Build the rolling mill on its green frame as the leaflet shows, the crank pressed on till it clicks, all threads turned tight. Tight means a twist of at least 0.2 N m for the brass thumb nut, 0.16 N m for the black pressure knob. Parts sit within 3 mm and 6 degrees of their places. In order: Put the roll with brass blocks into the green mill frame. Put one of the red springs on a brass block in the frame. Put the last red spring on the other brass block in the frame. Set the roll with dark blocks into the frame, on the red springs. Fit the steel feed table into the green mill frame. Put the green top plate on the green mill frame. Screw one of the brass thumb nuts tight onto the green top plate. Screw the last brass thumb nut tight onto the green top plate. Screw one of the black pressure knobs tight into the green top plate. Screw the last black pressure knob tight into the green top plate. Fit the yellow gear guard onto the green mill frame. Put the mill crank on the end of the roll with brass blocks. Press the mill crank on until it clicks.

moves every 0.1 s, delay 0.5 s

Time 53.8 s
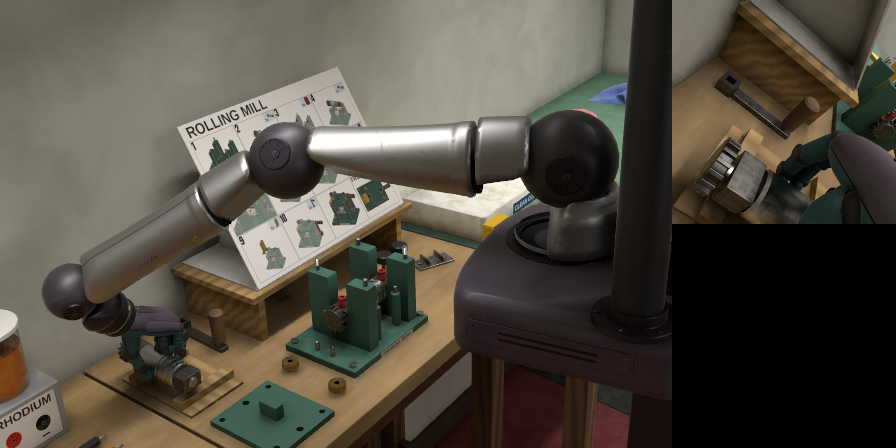C525 R410692532504600506565493576032t515523624i525570625m507571625r490543556l478542551e470601510

R502495501
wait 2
R505487500500499500500
R510478500500497500500
R520468501500492500500
R532463502499486500500
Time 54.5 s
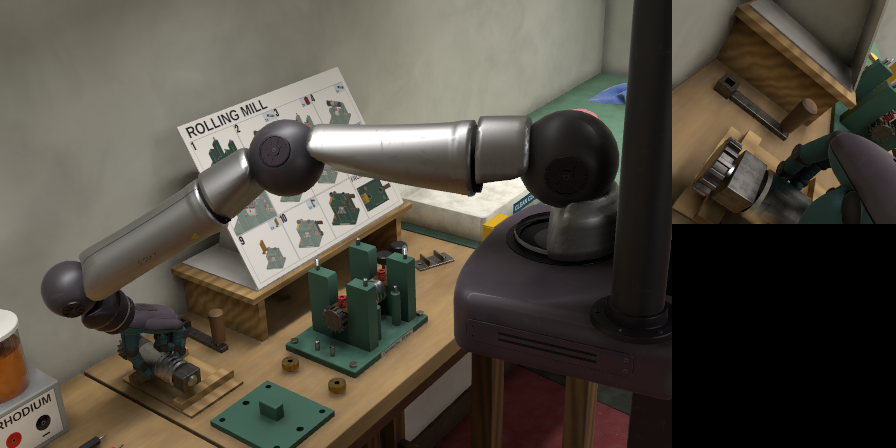C525 R410692533504600506565493576032t515523624i525570625m507571625r490543556l478542551e470601510

R545462505499480499500e523426526
R554463507499475498500
R560465511500470498500
R564466513500466498500m498482492
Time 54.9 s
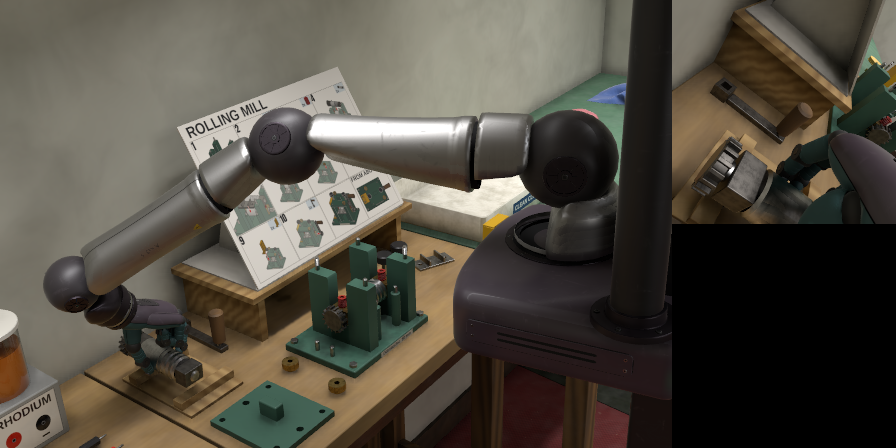C525 R412687533504600506562493578032t515523624i525570625m507571625r490543556l478542551e472593513

R566468517500463498500
R567470519500461497500
R567472522501460497500
R567473524501459497500
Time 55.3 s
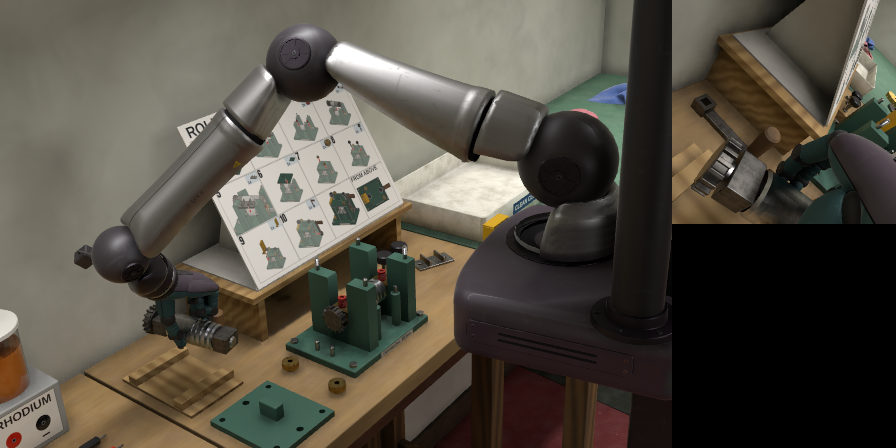C525 R429677535503600507538493592032t515523624i525570625m507571625r490543556l478542551e482567523

R566476528501460498500
R565478531501462498500
R563483534501465498500
R560487536502467498500
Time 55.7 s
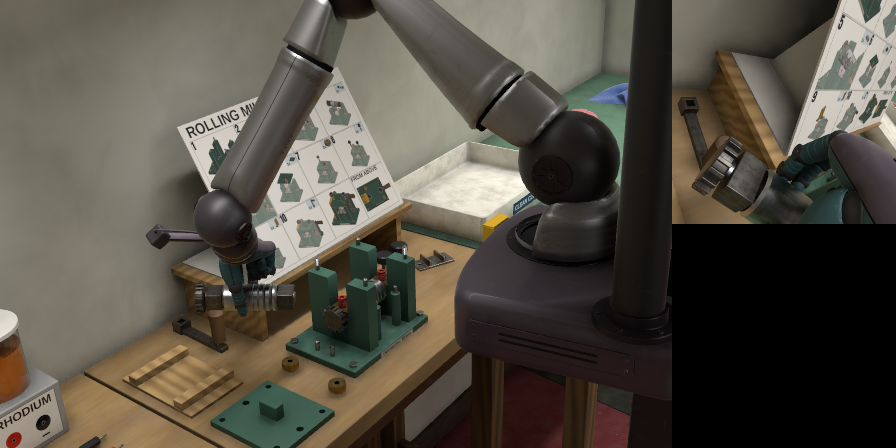C525 R451668542502600509492492599032t515523624i525570625m506571625r490543556l478542551e500544528

R553496535501472499500
R544504533501478499500
R529511524501485500500
R516513515
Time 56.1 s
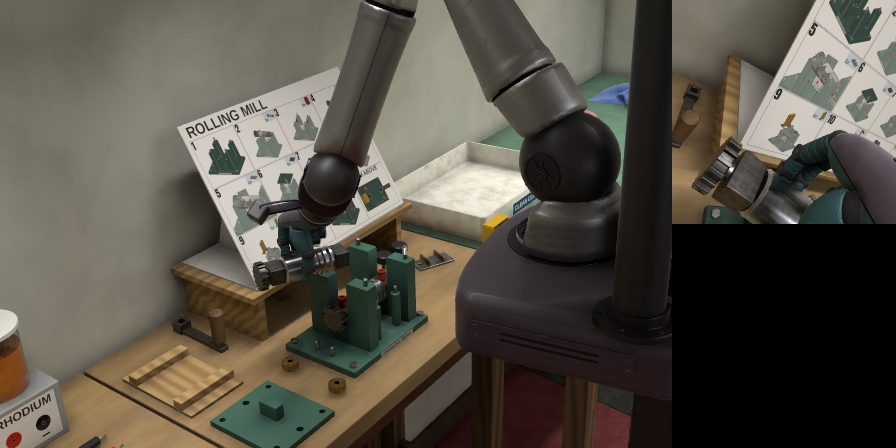C525 R473661554500599510448491585032t515523624i525570625m506571625r490543556l478542551e522530530

R506509506
R502503501501499500500
hold
hold
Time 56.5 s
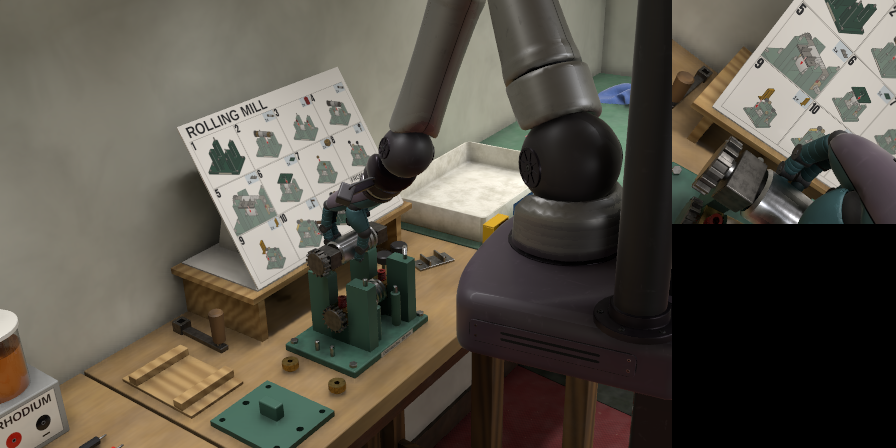C525 R489663566498599511426491567032t515523624i525570625m506571625r490543556l478542551e542531541

hold
hold
hold
R500495499
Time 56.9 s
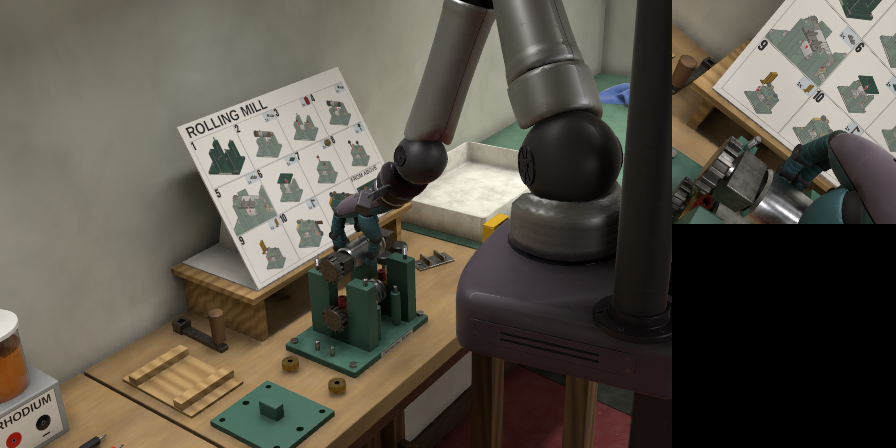C525 R490667567497599512424491565032t516523624i525570625m506571625r490543556l478542551e544535546

R499495499
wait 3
R502497498499498500500
R502499497499497501500
R502502497
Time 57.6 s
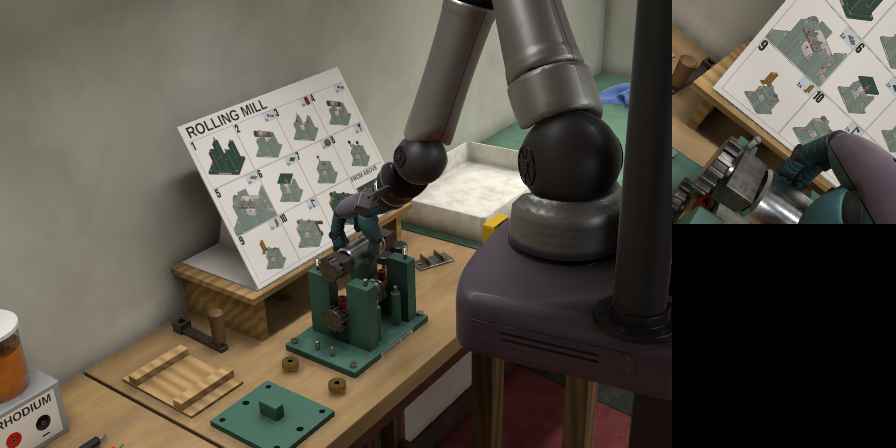C525 R490667567497599512424490565032t516523624i525570625m506571625r490543556l478542551e543535546

R502503498e505509509
R501504499t502536486e502509509
R501504499e500509508
R501509499e497513509
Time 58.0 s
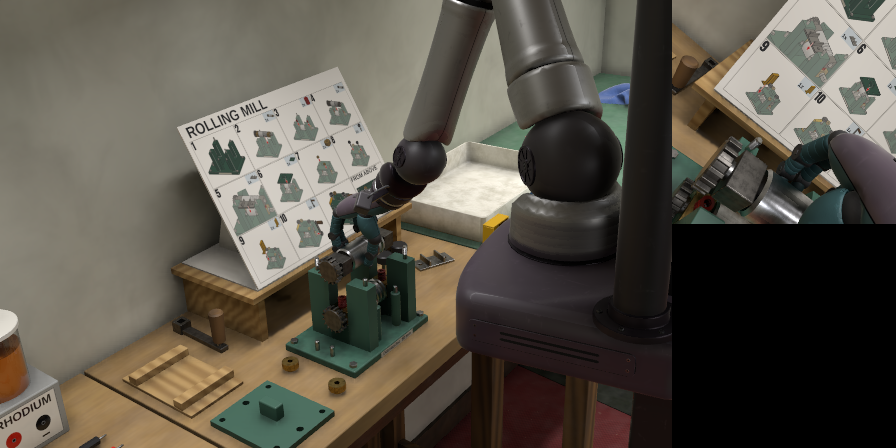C525 R490667567497599511423491563032t516523624i525570625m506571625r490543556l478542551e544535546

R501514498e495517512
R501515498e495518512
R501512498e495515510
R501507499e496511506
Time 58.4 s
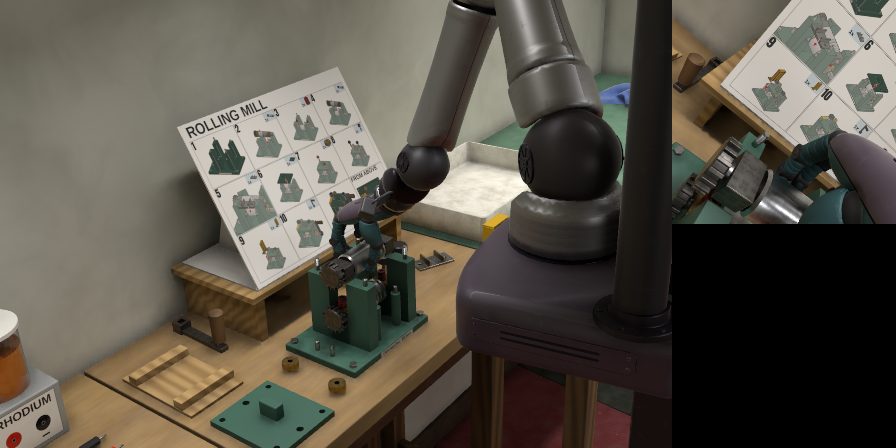C525 R490670567496599511423490563032t515523624i525570625m506571625r490543556l478542551e545539551

R501505498e497508504
Re497505502
hold
hold
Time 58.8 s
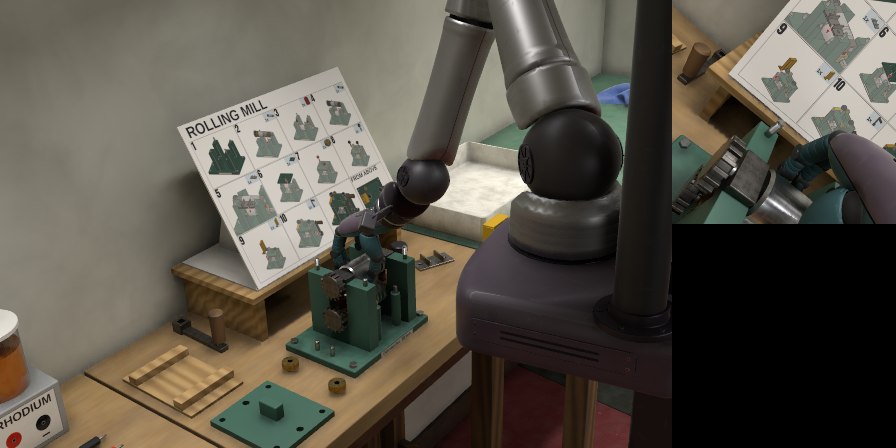C525 R490676567496599510423491563032t515523624i524570625m506571625r490543556l478542551e544545555

hold
hold
hold
R501496498
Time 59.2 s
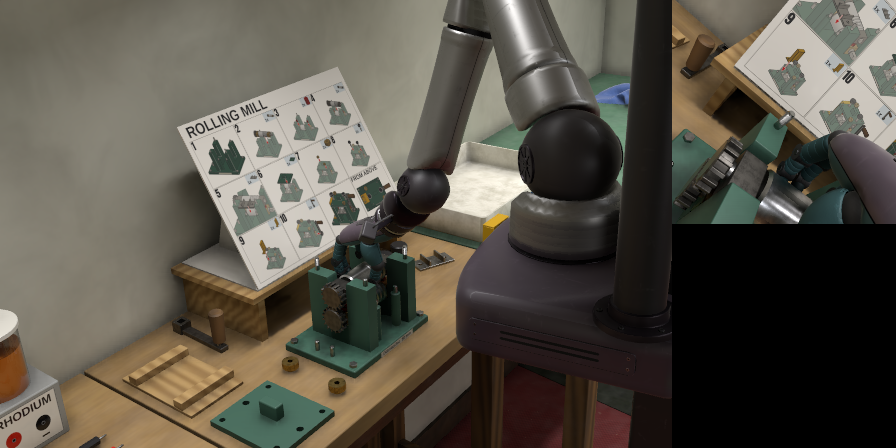C525 R490679567496599511423490563032t515523624i524570625m505571625r490543556l478542551e544547557

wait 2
R501499498t501519495i498489498m500491497
Rt500499500i500499500m500499500
Rt500498500i500502500m500502500
Rt500496500i500504500m500504500
Rt500491499i500509499m500509499r500499502l500499501
R501500499t500492500m500509500r500496504l501497503
Rt500496500i500504500m501503500r500499505l500499504
Rr500499503l500499503
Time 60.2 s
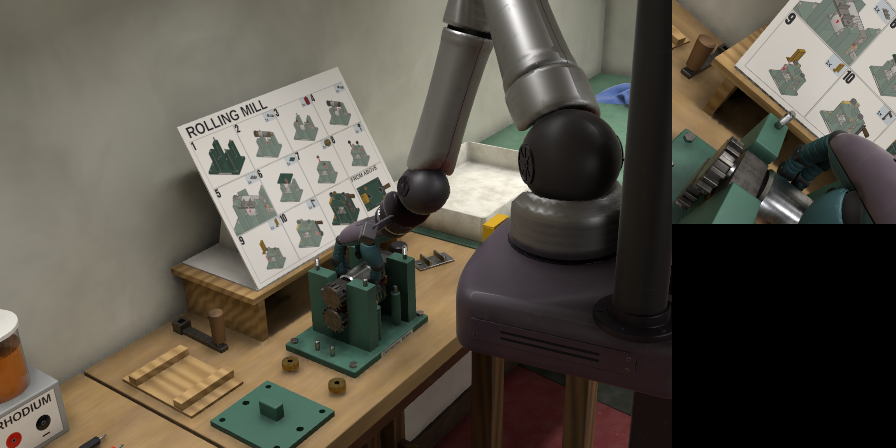C525 R490679567496599511423490563035t515522624i524571626m506572626r490543556l478542551e543547557

R501496499r500501504l500501504
R501491499t500501500i499499500l501499504
R501484499r500501503l501499504
R501478499i500499500r500500502
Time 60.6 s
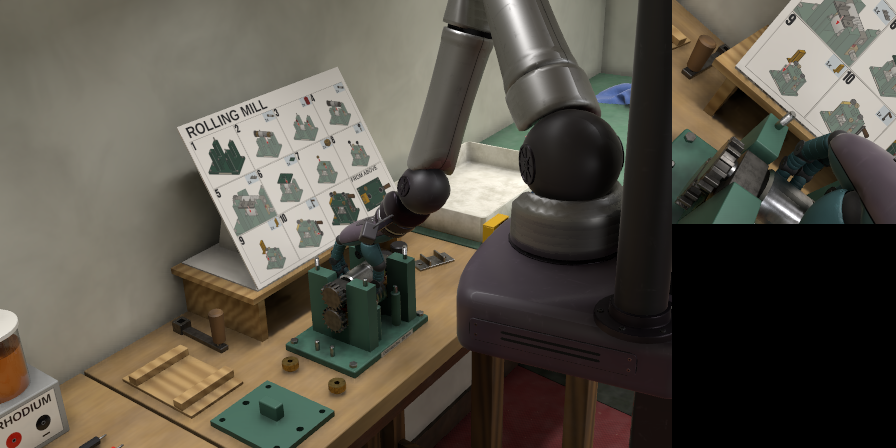C525 R490679566496599511423490563052t515514624i524580625m506581625r490541559l478540553e543548557

R501471499
R501466499r500499501
R501466499r500499501
R501472499499500500500
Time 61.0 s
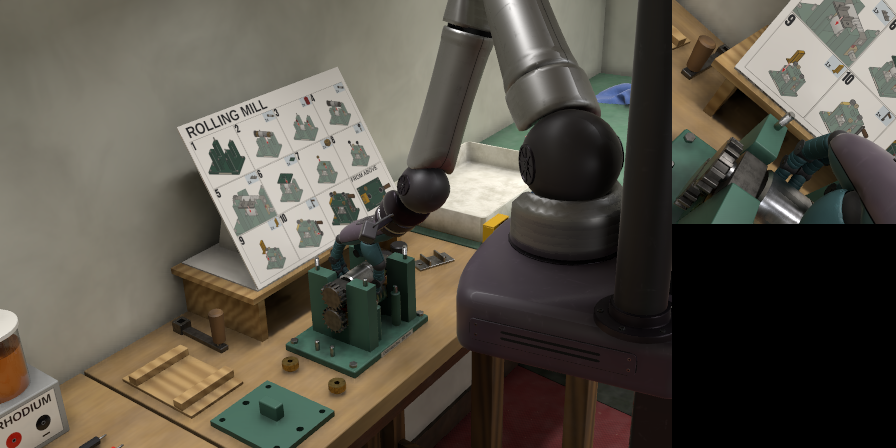C525 R490677567496599511423490563050t515514624i524579626m507579625r490542563l479540558e544545556

R501482500r500499501
R501491500
hold
hold
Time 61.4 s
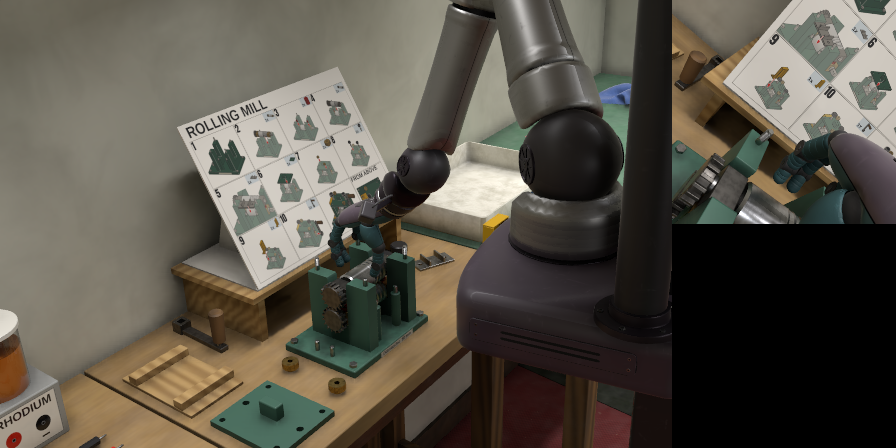C525 R490668566496599511423490563049t515514624i524579626m507579625r490541565l479539559e546535546

R500499499
hold
Ri499502500m500499500
Rt500494501i498508501m499489495
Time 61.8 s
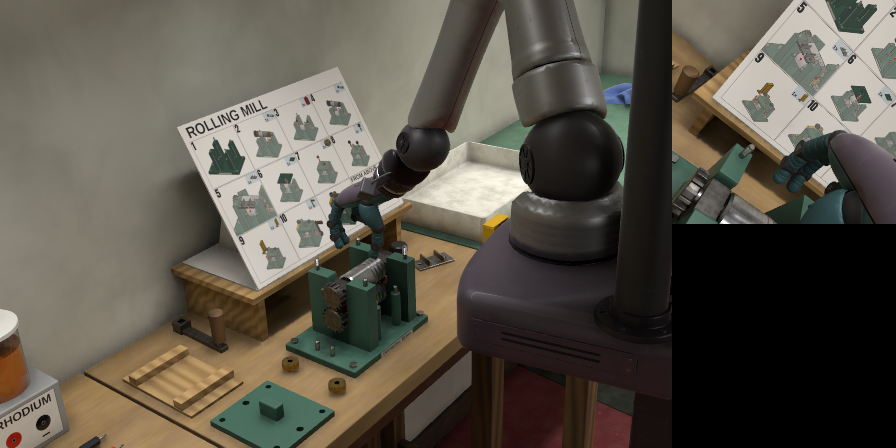C525 R490662566497599510423491563049t515514624i524579626m507579625r490540566l479539559e548531542

Rt500484502i495518501m498474480
Rt500477500i494522499m499468462
Rt501480498i494518497m501477458
Ri496509497m501491471
Rt500495499m501499488
Rm500500495
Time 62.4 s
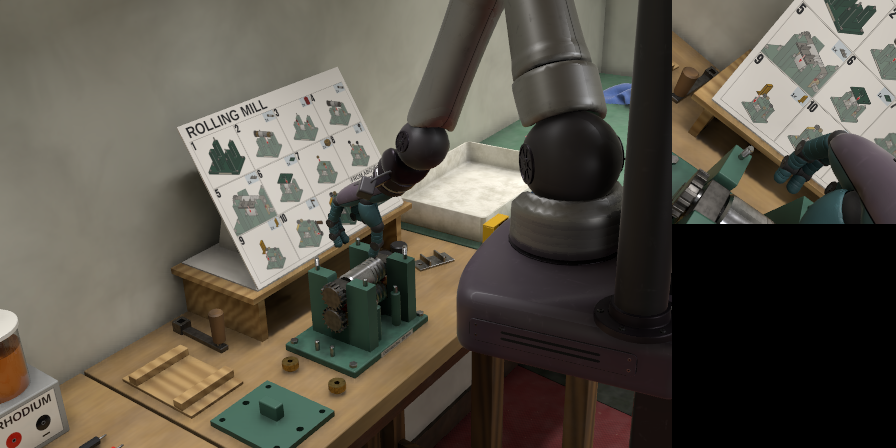C525 R490662566497599510423491563052t515511625i523584626m506572622r490540566l479539559e548531542

hold
R504497503501499500500t500511501i500489501
R509493510501498499500t500516502i499488501
R517491520504494499500t500515501i500488500
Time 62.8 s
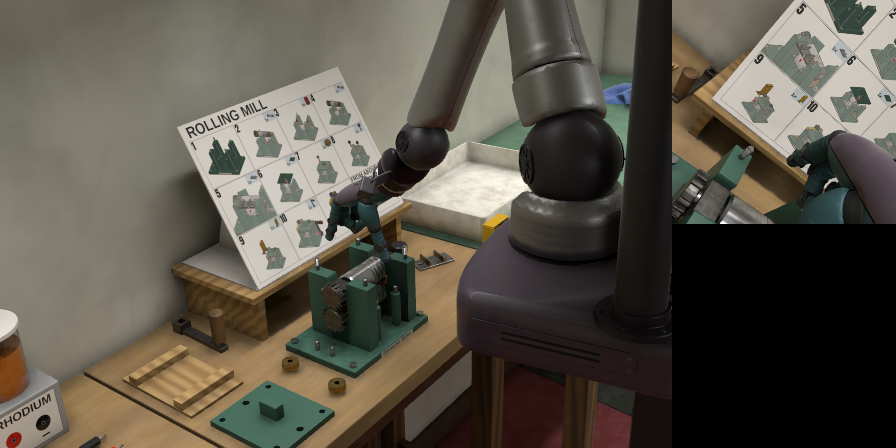C525 R490662566497599510423491563070t516488623i516604624m506544577r490540566l479539559e548531542

R526492531508488500500t500511500i500490500
R535497540515481501500t500510500i500489500
R541502547522475502500i500493500e583534521
R542506547525473501500t500511499i500490499m500500499r500500499l500500499e587543518
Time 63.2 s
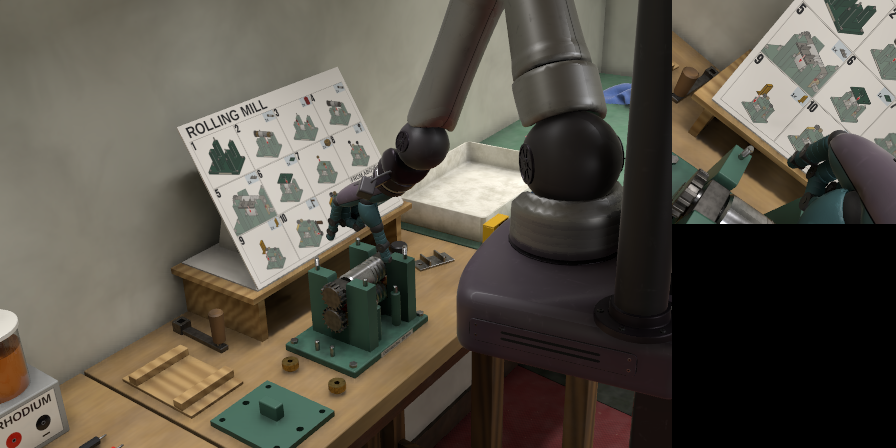C525 R491661567497599510422491562061t515494624i515597626m506544574r490540566l479539559e549530542

R537509541522474498500t500503500i500496500m501500500r500501500l500500501e580544511
R532510535517477495500t500502500r500501500l500500501e574546503
R528510531514479493500t500506499i500492499l501500500
R523509526510483494500t501519497i502480496m500500497r500500497l501500497e562550494
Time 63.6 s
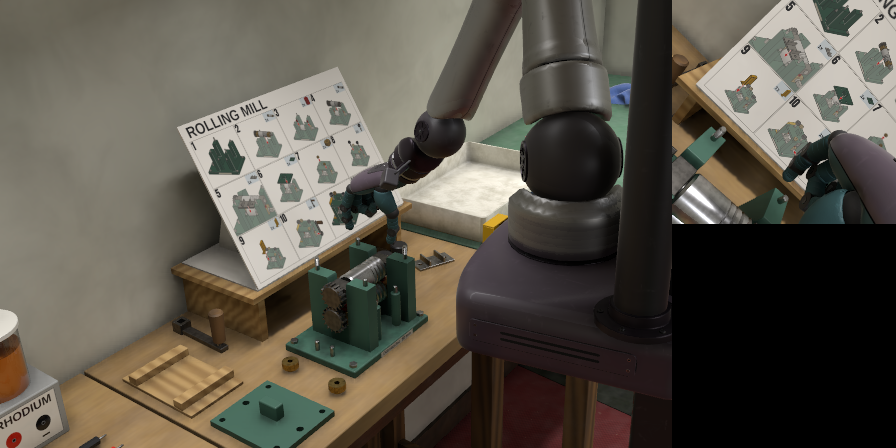C525 R499659579494598521413485548039t515509625i515583626m506544574r490540566l479539559e568535546

R519508522507488494500t500501500i500501500m499500500r500499500l500500499e536533497
R515508518505491495500l500500501
R512508515503492495500
R510508514502491495500t500495500m500500501
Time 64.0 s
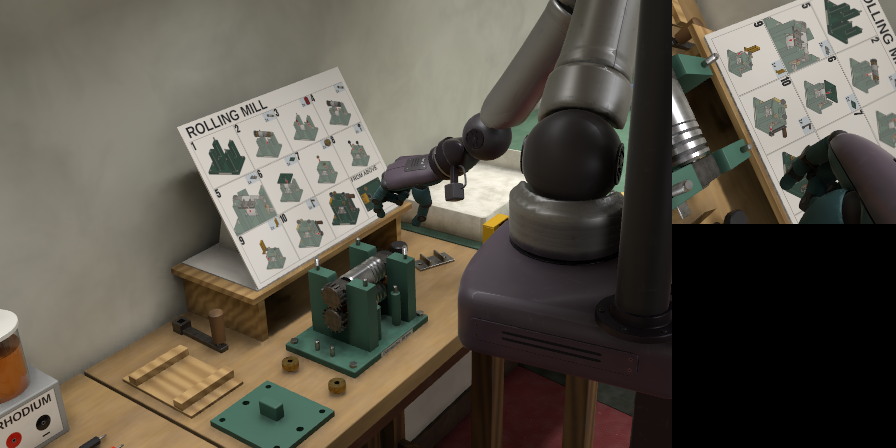C525 R511662594487590541403479515031t515515625i515577626m507544574r490541566l479539560e595551549

R510507513502491495500t500498500
R511507513502492495500i500501500
R514512518502489494500
R520525530500483493500e462510525
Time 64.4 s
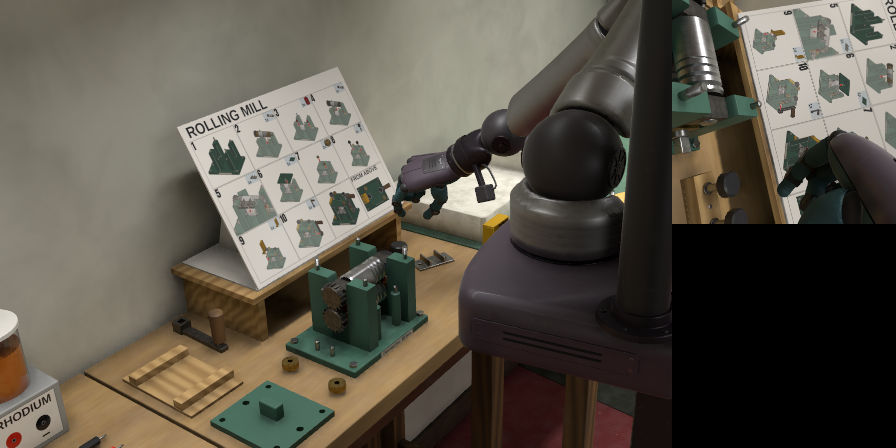C525 R518665602486587547401485499025t515519624i515575625m506544574r490540566l479539559e600557549

R524539537499477491500e459527534
R521548535498477493500e469543536
R514547526499481495500e481547530
R507538516501488498500e491541521
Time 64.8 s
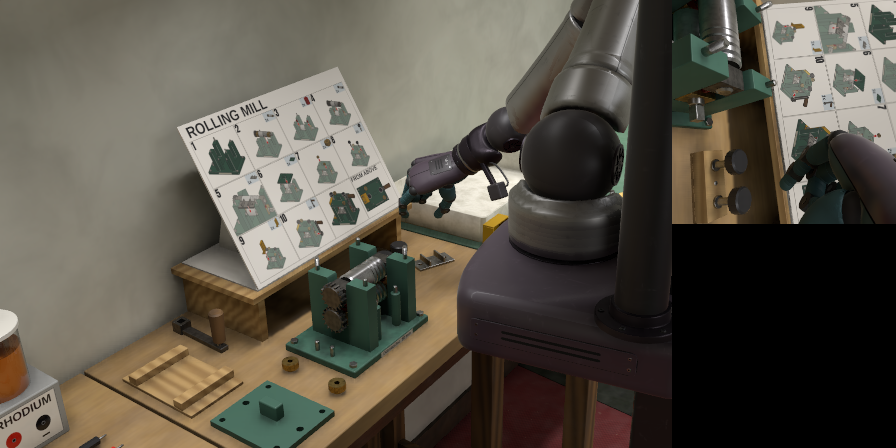C525 R521668608486587548401491488029t515516624i515577625m506543574r490540566l479539560e589552553

R503526508502493500500e497529512
R501513503e498515506
Re500506502
hold
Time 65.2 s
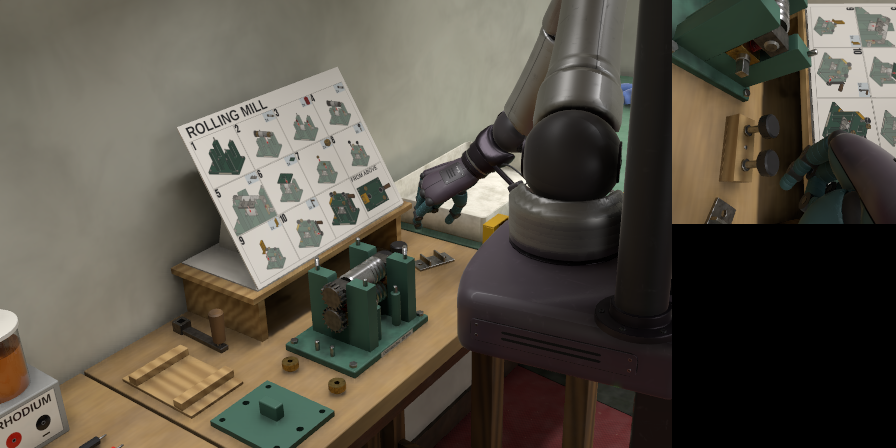C525 R528681620482589543407499464029t515516624i515577625m506543574r490540566l479539560e578564564

hold
R500499499
hold
hold
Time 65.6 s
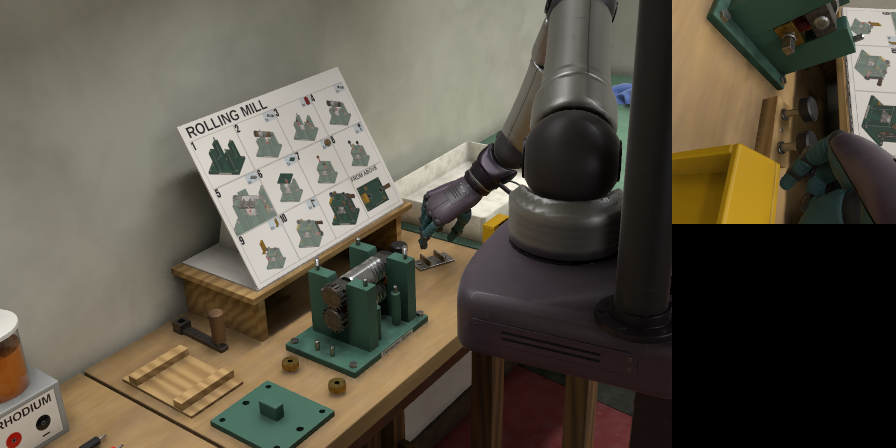C525 R529690623479588542410499456029t515516624i515577625m506543574r490540566l479539560e577572567

R499499499
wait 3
R500507501
R499514503
R499520504500500499500
R498520504
R498517504
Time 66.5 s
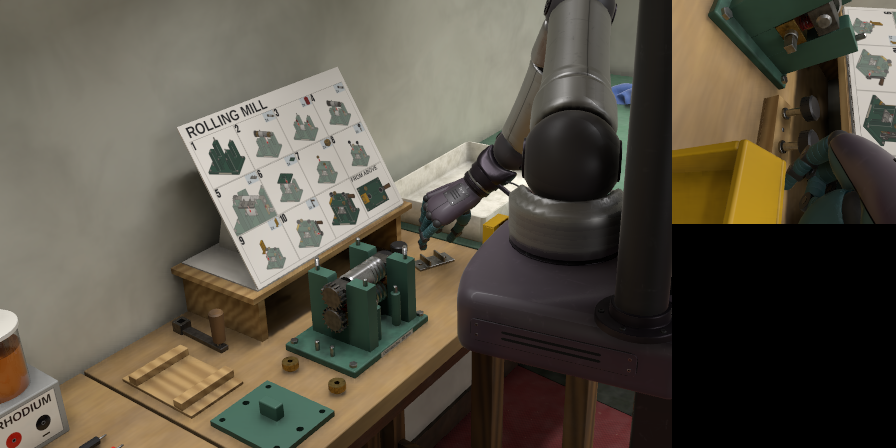C525 R529690623479588542410500456029t515516624i515577625m506543574r490540566l479539560e577572567

R498513502
R500508501
hold
hold
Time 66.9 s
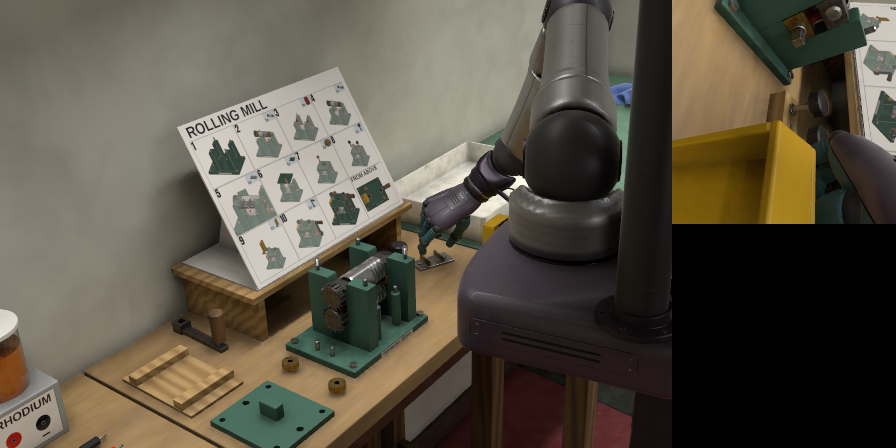C525 R529695625479588542410500456029t515516624i515577625m506543574r490540566l479539560e575577569

hold
hold
R500500498e503502500
Rt500505500e503502500
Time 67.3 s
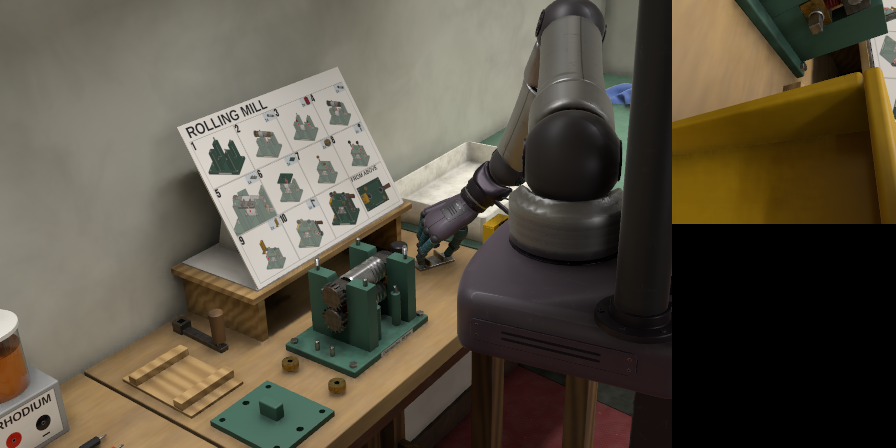C525 R528700626479588542410500456029t515516624i515577625m506543574r490540566l479539560e574580570

hold
Rt500505500
Rt501504500
R499500499t501504500
Rt501504500
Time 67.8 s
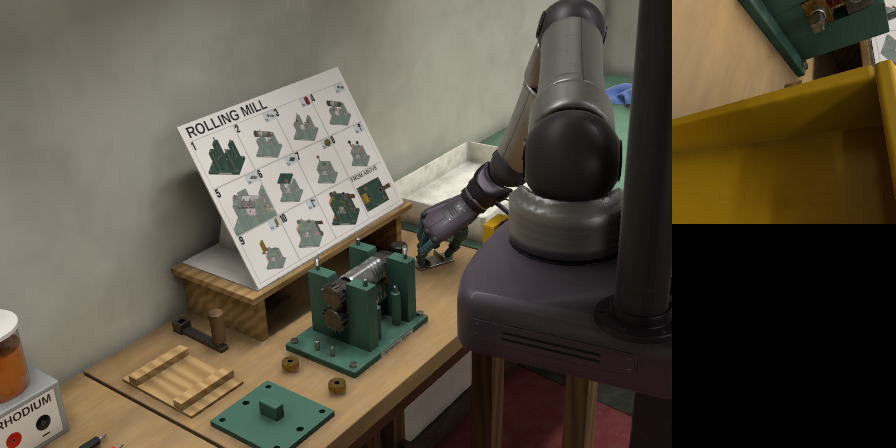C525 R528700626479588542410500456029t515517624i515578625m506543574r490540566l479539560e575581570

Rt501504500
Rt501504500
Rt501505499i501494500
Rt501507498i501492499m500500498r500501499l500500498
Rt501507498i501492499r500501498
Rt501508498i501493499m500500497
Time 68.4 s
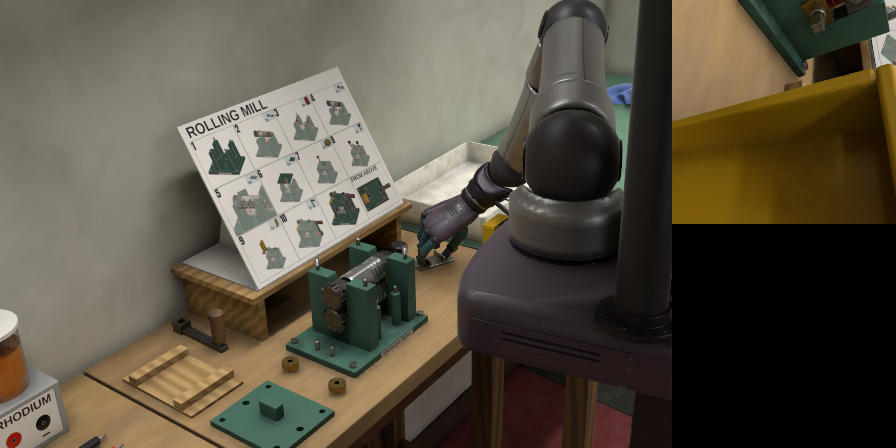C525 R528700626480588542410500456022t514523625i515578625m506543574r490540566l479539560e575581570

Rt501509499i501492499r500500498l500501498
R500500499500500500500i501491499m500500498r500500498
Rt501511498i501490498m500500498r500500498l500501498
R500500499t501513497i501488498
R500499499t501514496i501486497r500500498
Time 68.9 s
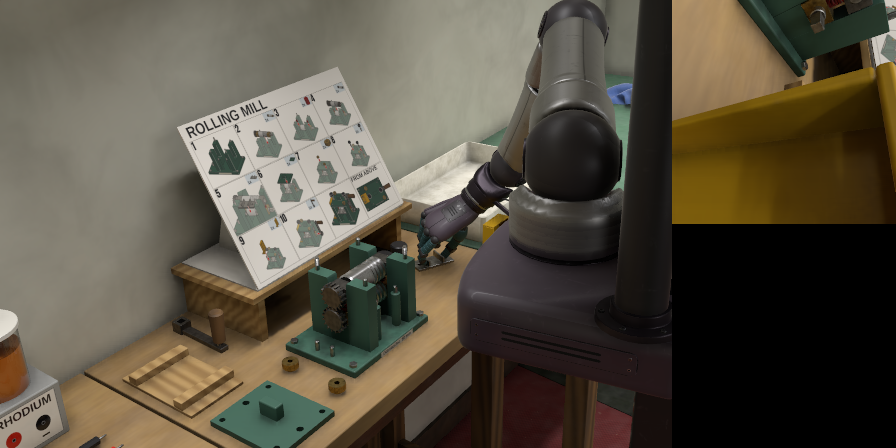C525 R528700626479588542410500456018t515526624i515573625m506544572r490541564l479539558e575581570

R500495498t502515496i502485497m500500499
R500490497t502516496i502484497l500500499
R501486497t502517495i502483496m500501498r499501498l500500498
R501485497m500500497
R501489497r500501497l501501498
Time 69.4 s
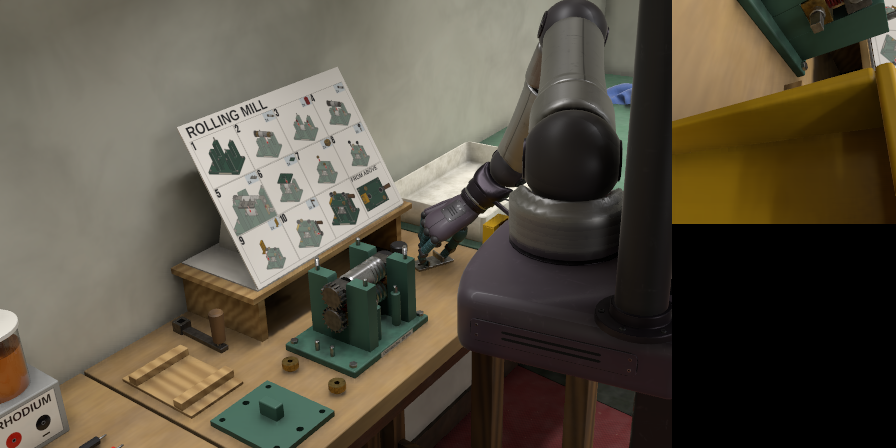C525 R528700626479588542410500456016t514527624i515573625m506544569r490541562l478540556e575581570

Rt502520494i503480495m500500497l501501498
Rt502521494i503479495r500501498
Rt502522493i503478494m500501498
Rt502523492i502477493
